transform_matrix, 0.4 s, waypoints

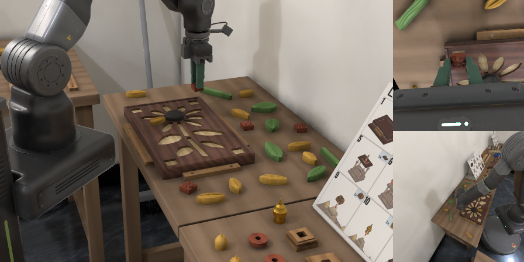R 512 -157 88, 0 0 -100, -62 -78 0, 27. Camera -822 -928 679, 78 45 -44, 50 -86 0
matrix: 0.782 -0.623 -0.001 0.512 -0.623 -0.782 -0.003 -0.157 0.001 0.003 -1.000 0.088; gripper: 0.027

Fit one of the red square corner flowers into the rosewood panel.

matrix: 0.775 -0.632 -0.003 0.505 -0.632 -0.775 -0.001 -0.150 -0.002 0.002 -1.000 0.064; gripper: 0.021
